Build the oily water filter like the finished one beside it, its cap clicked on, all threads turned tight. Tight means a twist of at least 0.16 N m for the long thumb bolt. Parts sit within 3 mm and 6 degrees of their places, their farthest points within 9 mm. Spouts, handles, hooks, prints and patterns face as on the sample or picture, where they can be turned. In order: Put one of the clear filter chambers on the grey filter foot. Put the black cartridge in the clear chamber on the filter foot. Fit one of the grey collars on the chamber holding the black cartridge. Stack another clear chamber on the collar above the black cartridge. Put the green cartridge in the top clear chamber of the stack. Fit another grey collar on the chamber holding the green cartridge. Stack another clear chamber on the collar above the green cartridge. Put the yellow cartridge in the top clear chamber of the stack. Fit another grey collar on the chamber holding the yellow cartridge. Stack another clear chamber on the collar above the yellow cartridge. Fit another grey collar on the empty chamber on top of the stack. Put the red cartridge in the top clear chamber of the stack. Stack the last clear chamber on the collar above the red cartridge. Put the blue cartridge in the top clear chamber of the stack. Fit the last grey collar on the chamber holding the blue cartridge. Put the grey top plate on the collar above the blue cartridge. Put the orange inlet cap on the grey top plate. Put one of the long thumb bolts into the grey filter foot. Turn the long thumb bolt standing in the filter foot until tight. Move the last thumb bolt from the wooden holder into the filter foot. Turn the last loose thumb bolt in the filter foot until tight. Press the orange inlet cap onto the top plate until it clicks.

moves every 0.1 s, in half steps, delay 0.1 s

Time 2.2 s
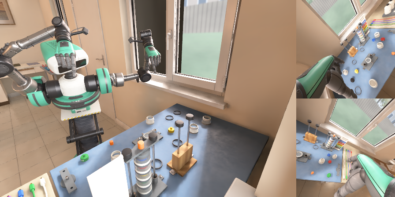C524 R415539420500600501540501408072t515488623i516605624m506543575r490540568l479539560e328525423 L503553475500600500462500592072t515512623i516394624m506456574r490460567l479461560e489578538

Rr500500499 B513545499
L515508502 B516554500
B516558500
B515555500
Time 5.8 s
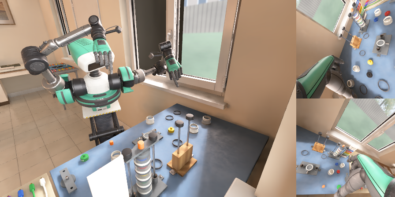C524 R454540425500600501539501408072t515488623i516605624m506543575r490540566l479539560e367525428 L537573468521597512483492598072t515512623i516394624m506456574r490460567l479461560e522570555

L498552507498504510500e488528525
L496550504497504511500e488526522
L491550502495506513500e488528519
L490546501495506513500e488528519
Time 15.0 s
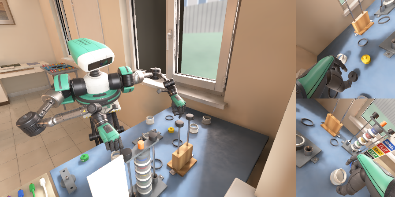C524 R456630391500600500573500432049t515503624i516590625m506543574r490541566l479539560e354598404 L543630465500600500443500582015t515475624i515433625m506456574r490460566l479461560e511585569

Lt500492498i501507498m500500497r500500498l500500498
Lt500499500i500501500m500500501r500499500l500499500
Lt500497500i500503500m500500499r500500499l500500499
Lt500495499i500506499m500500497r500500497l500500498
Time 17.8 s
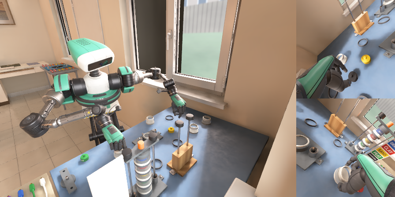C524 R461632395500600500574500433035t515512624i515580625m506544564r490542557l478541551e357600404 L543630465500600500443500582012t515472624i515434625m506457574r490460566l479461560e511585569

R581468572r500502499e593486509
R581470575500502500500e596484515
R581470575e595480521
R579470574499502499500e592478529
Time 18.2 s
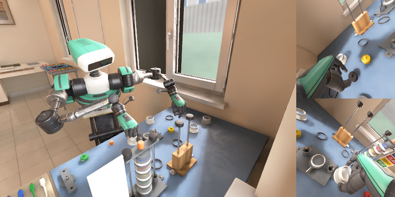C524 R478626411500600500574501432036t515512624i515580625m506545563r490543556l478541551e376597406 L543630465500600500443500582012t515472624i515434625m506457574r490460566l479461560e511585569

R574472568e585478533
R566476562e572470531
R545494543e546472520
R523506522e522480509
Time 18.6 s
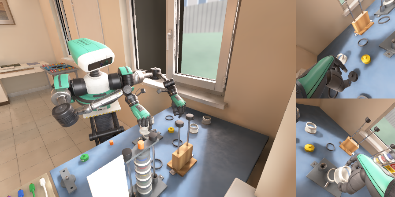C524 R493621424500600500573500432036t515512624i515580625m506545563r490543556l478541551e394592412 L543630465500600500443500582012t515472624i515434625m506457574r490460566l479461560e511585569

R507510507e504494502
hold
hold
hold
hold
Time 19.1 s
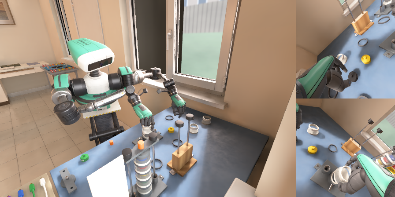C524 R494623426500600500573500432036t515512624i515580625m506545563r490543556l478541551e396589413 L543630465500600500443500582012t515472624i515434625m506457574r490460566l479461560e511585569

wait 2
R500514500e499492499 L502510496
R501530501e496486496 L506522492
R501536499e496482496 L505530493
R501534499e496484496 L503530497
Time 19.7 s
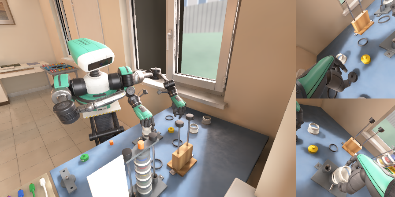C524 R494624426500600500573500432036t515512624i515580625m506545563r490543556l478541551e396588413 L544631465500600500443500582012t515472624i515434625m506457574r490460566l479461560e512585568

R500524500e497490497 L500526500
R499518501 L499520501500498500500t500497500i500502500
L499510501t500495500i500505500
R500502500 Lt500495500
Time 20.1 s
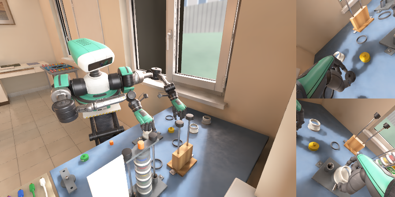C524 R495631426500600500573500432036t515512624i515580625m506545563r490543556l478541551e395586412 L544638464500600500443500582011t515472624i515435625m506457574r490460566l479461560e513585568

L500500500500498500500t500496500i501505500
Lt500496500i501505500
L500500500500498500500t500496500i501505500
Lt500498500i500502500
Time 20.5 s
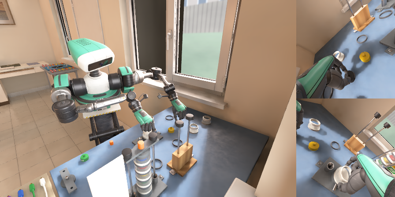C524 R495631426500600500573500432036t515512624i515580625m506545563r490543556l478541551e395586412 L544638464500600500442500581003t515466624i516440626m506457574r490460566l479461560e513585568

Lt500496498i500504498m500500499l500500499
Lt501492497i501508497m500500497r500500497l500500497
Lt501491497i502509497l501500497
Lt501491497m500500497r500500497
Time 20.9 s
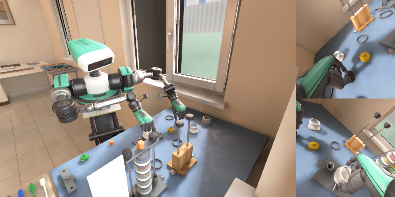C524 R495631426500600500573500432036t515512624i515580625m506545563r490543556l478541551e396586412 L544638464500600500441500581001t515465624i516442625m506457573r490460565l478461559e513585568

Rt501507500i500492500 Li501509497m500500497r500500497l501499498
Rt500502500i500497500 Lm500500497l501500498
Rt500499500i500501500 Lm500500497r500500497l500500498
Rt500499500 Lm500500497r500500497l500500498
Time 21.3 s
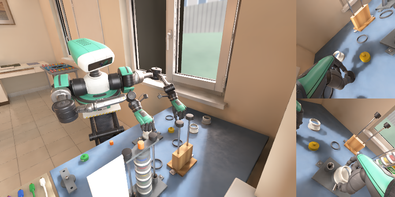C524 R495631426500600500573500432036t515511624i515581626m506545563r490543556l478541551e396586412 L544638464500600500441500581000t515465624i516443625m506456569r491460561l479460555e513585568

Rt500498500i500502500
Rt500498500i500502500 Lm500500497r499499497l500499498
R499494499t500498500i500503500 L500496500
R492470497t500493500i500507500m500499504r500498503l500500502 L500486500m500500497l500499498
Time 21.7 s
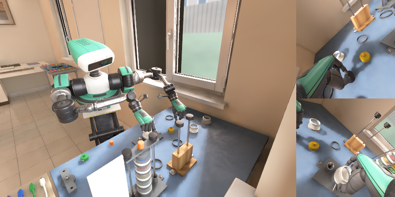C524 R495632426500600500573500432040t515509624i515583625m506545563r490543556l478541551e396586412 L544638464500600500441500581000t515465624i516443625m506456566r490460558l479460553e513585568

R481442491t500494500m500499507r500499503l500499503 L493472495500504500500
R450428478t500496500m500498507r500498506l501498506 L466456475500526500500m500499498r500498499l500499499
R421428464i500502500m500500506r500499503e425470463 L435448451500552500500
R403432454501498501500m500500504l500500503e407472461 L413450433500570500500
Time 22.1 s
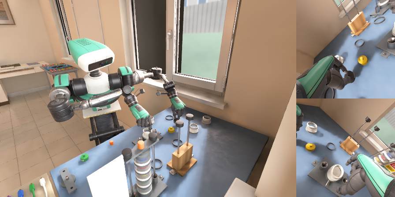C524 R488620423500600499573499432048t515503624i515590626m506543570r490541561l478540555e391583410 L540632461500600500452500588001t515465624i516443625m507456563r490458556l478458551e513584567

R399434449501498501500m500501503r500500502l500500502e402476468 L404456426500578500500
R399436452l500500502e400482475 L401458423499580501500
R399436452r500500502e402482482 L402460424499580501500
R399438452m500500501r500500502e400484489 L402460424499582501500
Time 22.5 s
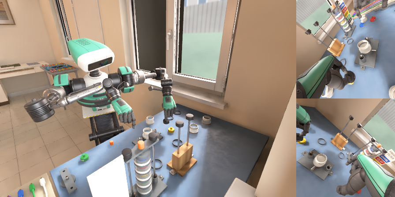C524 R467607413501600500574499433049t515503624i515590626m506544574r490541563l478539558e372578403 L520622446500600500505500600001t515465624i516443625m507455563r490458556l478458551e522583556

R399436452r500500502l501500501 L401460423499582501500
R400438454 L404460426499578501500
R410444458r500499501 L411468433499572501500
R435468471r500499501 L437484452499552501500
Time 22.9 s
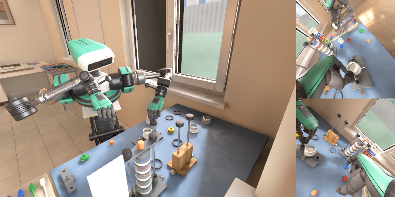C524 R447594403501600500574499433049t515503624i515590626m506544574r490541565l479539560e352575402 L500614430500600500559500581001t515465624i516443625m507455563r490458556l478458551e531578534

R461494482 L464502473500530500500
L488508490
R496502498 L497504497499502501500
hold
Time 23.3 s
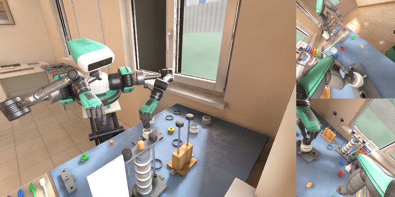C524 R440592400500600500574500433049t515503624i515590626m506544574r490540566l479539560e343576403 L493614425500600500573499568001t515465624i516443625m507455563r490458556l478458551e533576520

hold
hold
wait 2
L500512500
L501526499
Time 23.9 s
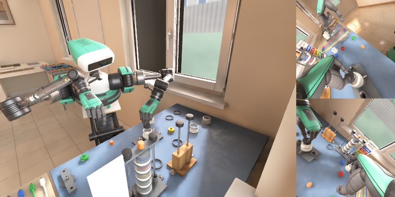C524 R440592400500600500574500433049t515503624i515590626m506544574r490540566l479539560e343576403 L494614425500600500573500568001t515465624i516443625m507455563r490458556l478458551e533576521

L503532500
L501530501
L499526501e500498500
L499524501
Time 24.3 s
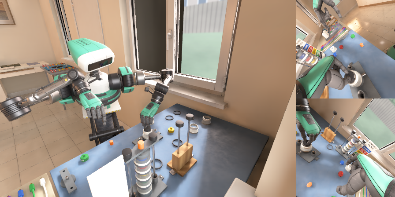C524 R440592400500600500574500433049t515503624i515590626m506544574r490540566l479539560e343576403 L494620425500600500573500568001t515465624i516443625m507455563r490458556l478458551e533578521

L500520500
L500518500
L499510501
L499504501
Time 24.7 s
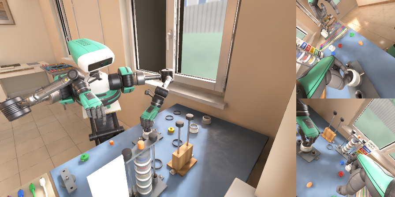C524 R440592400500600500574500433049t515503624i515590626m506544574r490540566l479539560e343576403 L494625425500600500573500568001t515465624i516443625m507455563r490458556l478458551e533578521

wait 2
L500498500
hold
Lt500494499i501507498
Lt500498499i500502499
R503500500 Lt500501500i500499500
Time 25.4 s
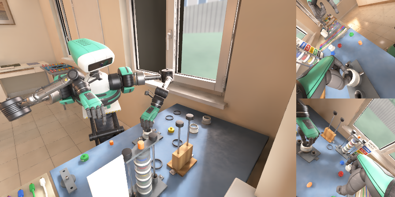C524 R440592400500600500574500433049t515503624i515590626m506544574r490540566l479539560e343576403 L494625425500600500573500568001t515465624i516443625m507455563r490458556l478458551e533578521

R520506495 Li500498500
R541518489e531496496 Lt501502500i500498500
R569538483
R587552476 Lt500501500
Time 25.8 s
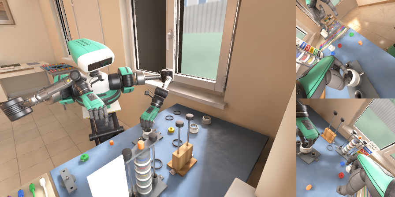C524 R444594398500600500574500433049t515503624i515590626m506544574r490540566l479539560e346576402 L494625425500600500573500568004t515466624i516440625m507455563r490458556l478458551e533578521

R596562474 Li500499500m500500501r500500501l500500501
R597562473 L503496500t499503500i499497500
R597562475 L507476502t499511500i499490500m500500502r500501504l500500503
R597562475 L521456505500496500500t499516500i499485500m500501507r500501504l501502504
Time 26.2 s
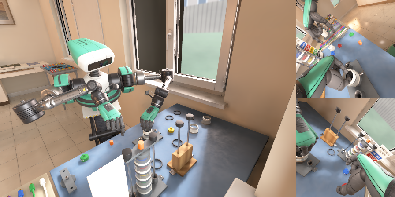C524 R463606393499600501574501433049t515503624i515590626m506544574r490540566l479539560e362579402 L494625425500600500573500568005t515467624i516439625m507455563r490458557l478458552e533577521

R596562474 L556466516500486500500t500518500i500482500m500501505l500501503
R596562474499502499500e585516522 L591488525500478500500t500518500i500482500m500500506r500500502l501503504
R597562475e588514530 L609506530501474499500t500515500i500485500m500500505r500500502l501501504
R599560474e593516539 L612510530501474499500l501501503
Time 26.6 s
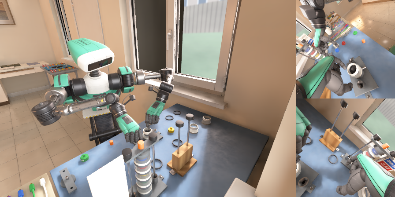C524 R480617389499600501574501433049t515503624i515590626m506544574r490540566l479539560e380583405 L502619427500600500569500573030t515484624i515422625m507456569r490459561l478460555e532578527

R592560475e592508546 L611512531501472499500r500500502
R581556479e586502551 L611516531500472500500m500500501r500500502l500500501
R556542484e561502542 L611512531499474499500i500499500r500500502
R529532493 L611514531500474497500
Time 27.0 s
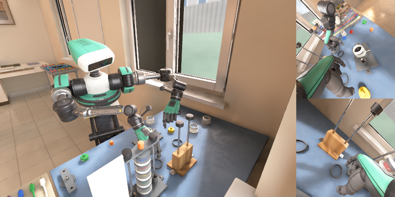C524 R501631383499600501573502432049t515503624i515590626m506544574r490540566l479539560e399585414 L528622434499600500551500586048t515497624i515410625m507456574r490459564l479461559e531579536

R507518496 L609512530501474499500r500501501
L609512530501474499500r500501501
L605512528501474499500
R500500500 L592514526501476499500
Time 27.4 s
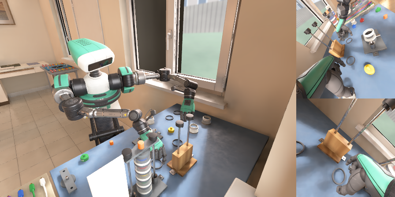C524 R505636382500600500573501432049t515503624i515590626m506544574r490540566l479539560e403586417 L551625440499600500535500594049t514497624i515410625m507456574r490460565l479461559e530580539

L562516517499484499500
L532520508499492499500
L511514503
R500498500
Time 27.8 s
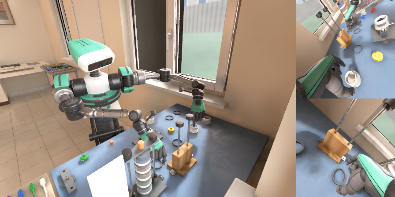C524 R505636382500600500573500432049t515503624i515590626m506544574r490540566l479539560e403586417 L565628444499600500523500597049t514497624i515410625m507456574r490460566l479461559e530580538

hold
hold
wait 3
R500520500
R500540500
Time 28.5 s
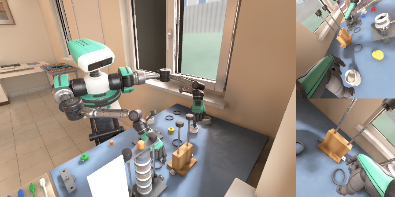C524 R505636382500600500573500432049t515503624i515590626m506544574r490540566l479539560e403586417 L565629444500600500523500597049t514497624i515410625m507456574r490460566l479461559e530581538

R499548501
R500536500t500503500i500498500
R500520500t500508500i500493500
R499506501t500512500i500489500
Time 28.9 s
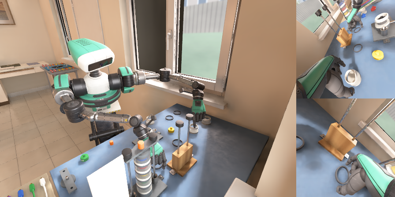C524 R505643382500600500573500432049t515503624i515590626m506544574r490540566l479539560e404590418 L565629444500600500523500597049t514497624i515410625m507456574r490460566l479461559e530581538

R499506501500498500500t500503500i500498500
Rt501508500i501494500m500500498r500500499l500500499
R500506497500498500500t501511499i501490499m500500497r500500497l500500497
Rm500500497
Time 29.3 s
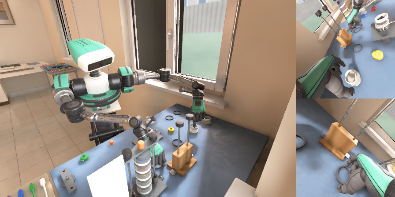C524 R505644382500600500574500433040t515509624i515584626m506544574r490540566l479539559e403591418 L565629444500600500523500597049t514497624i515410625m507456574r490460566l479461559e530580538

R500506500t501512499i501491499m500500497r500500497l501500497
Rt500512499i500490499m500500497r500500497l501501498
Ri501490499m500500497l501501498
Rm500500497r500500497l500500498
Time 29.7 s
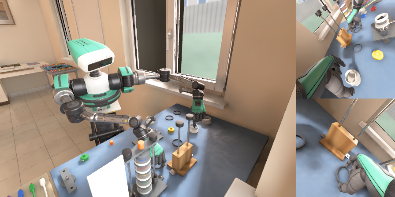C524 R505644382500600500574500433035t515512624i515580625m506544570r490540562l479540556e403591418 L565629444500600500523500597049t514497624i515410625m507456574r490460566l479461559e530581538

R499504499
R499494499m500500497r500501497l500500498
R498480504
R492456532m500500497l500501498
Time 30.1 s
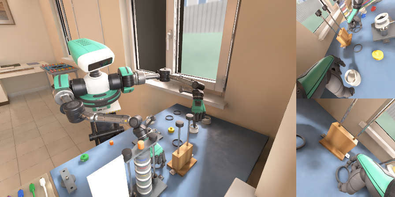C524 R505644382500600500574500433035t515512624i515580625m506544566r490540558l479540553e403591418 L565629444500600500523500597049t514497624i515410625m507456574r490460566l479461559e530581538

R483436567e466468472
R477434593t501511499m500501498r499501499e464466473
R475438605e472468479
R473446609501502501500l500501499e481474485
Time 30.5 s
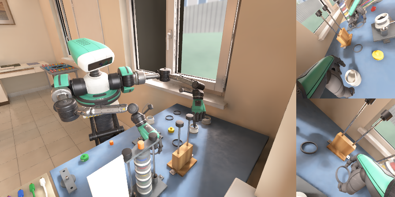C524 R501632396501600500574499433035t515512624i515580625m506544563r490541557l478541552e397585413 L565629444500600500523500597049t514497624i515410625m507456574r490460566l479461559e530580538

R473446609501502501500r500501499e490468493
R475446605e496450498
R476450598e504448504
R482476571501502501500
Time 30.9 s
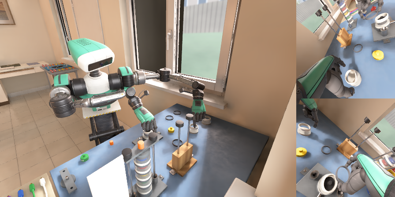C524 R497622415501600500573499432035t515512624i515580625m506545563r490542556l478542551e394578411 L565629443500600500523500597049t514497624i515410625m507456574r490460566l479461559e530580538

R490496542
R497506517
hold
hold
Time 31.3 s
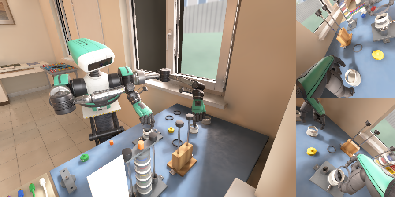C524 R494619426500600500573500431035t515512624i515580625m506545563r490542556l478542551e395575412 L565629443500600500523500597049t514497624i515410625m507456574r490460566l479461559e530580538

hold
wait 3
R500518503 L499512499
R500534503 L499526499
R501538501 L499536499
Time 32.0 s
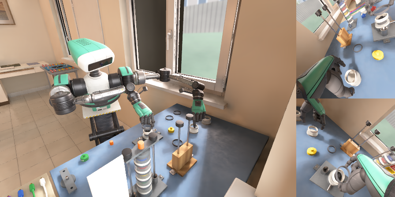C524 R494620426500600500573500431035t515512624i515580625m506545563r490542556l478542551e395575412 L565630443500600500523500597049t514497624i515410625m507456574r490460566l479461559e530580538

R500528500 L500536500
R499522499 L499530501
R497520500 L499522501t500495500i500503500
R500512500t502511499r500501500 Lt500493500i500509500
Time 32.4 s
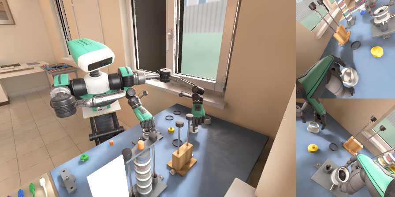C524 R494626426500600500573500431035t515512624i515580625m506545563r490542556l478542551e395579412 L565636443500600500523500597049t514497624i515410625m507456574r490460566l479461559e530581538

L500504500500498500500i500512500
Lt500494500i500505500
Lt500495500i500504500
L500498500500498500500t501496501
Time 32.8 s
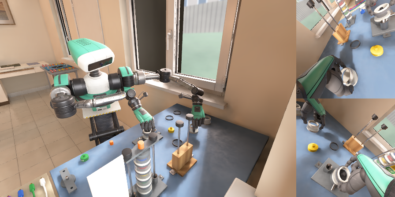C524 R494628426500600500573500431035t516512624i515580625m506545563r490543556l478542551e395580412 L565638443500600500522500598038t514490624i515418625m507456574r490460566l479461559e530581538

Lt501493500i501508499m500500498r500500498l500500498
Lt501490500i501511499m500500497r500500497l501500497
Lm500500497
Lt500489499i501511499m500500497r500500497l501499497
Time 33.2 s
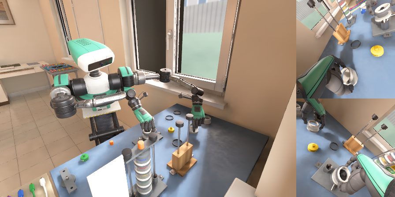C524 R494628426500600500573500431035t516512624i515580625m506545563r490543556l478542551e395580412 L565638443500600500521500598036t515489624i515420625m507456572r490460563l479461557e530581538

Lm500500497r500500497
Rt500508500i500493500 Lm500500497l500500498
R499502501500498500500t500503500i500498500 L500488500m500500497r500500497l500500498
Rt500499500i500501500 L493474498
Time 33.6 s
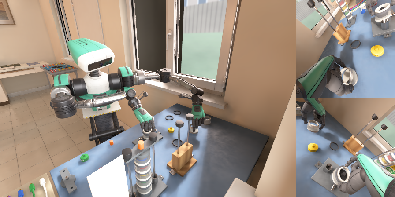C524 R494628426500600500573500432036t516512624i515581625m506545563r490543556l478542551e395580412 L565638443500600500521500598036t515489624i515420625m507456568r490460560l479460555e530581538

Rt500498500 L464456490m500500497r500499497l500499498
R500500500t500498500i500501500 L427448480
Rt500498500i500502500 L399448473m500500497l500499498
R497494500500498500500t500495500i500506500m500500502r500499501l500499501 L386456472500502500500m500499498r499499499
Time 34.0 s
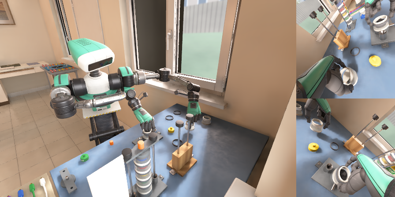C524 R494629426500600500573500432039t516510624i515583625m506545563r490543556l478542551e395580412 L555630441500600500521500598036t515489624i515420625m507456565r490459557l479459552e529581540

R489474497500490500500t500494500i500507500m500499506r500500503e483482491 L384460469
R475454491500478500500t499504500i500496500m500499511r500497510l501498509 L384462469
R443462477500450500500t499512500i500487500r500498509l501498508 L382460470500502503500r500498499l500499500
R411486465500422500500t500513500 L381460469
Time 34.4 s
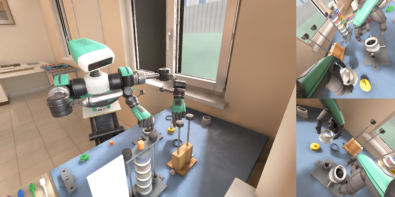C524 R491623425500600500581500441040t515508624i515585625m506543571r490541563l479539556e392577410 L531622435501600500521500598036t515489624i515420625m507455563r490458557l478459551e529580541

R391504456501408501500t500511500i500488500 L381462468
R390510455501404501500t500509500i500489500 L384462469
R395510458501404501500t500508500i500495500e427526492 L391464473e510482452
R397510459501406501500t500502500i500495500 L400468475500502503500
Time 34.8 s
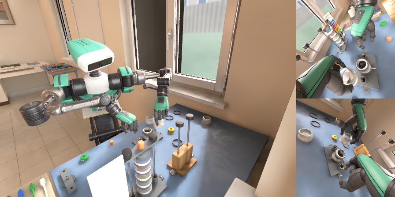C524 R470623416500600499600500501019t515523624i515569625m506544574r490540566l479539560e365582402 L507614428500600500522500598036t515489624i515420625m507455563r490457556l478458551e531579535

R394510459501406499500t500503500 L429484482
R391512456503406500500t500501500 L458504490
R393512458503404503500t501506499i501494499m500500498r500500498l500500499 L482508495
R394510459501402504500t501500500i500499500m499500500r499500500l501500500 L494504500
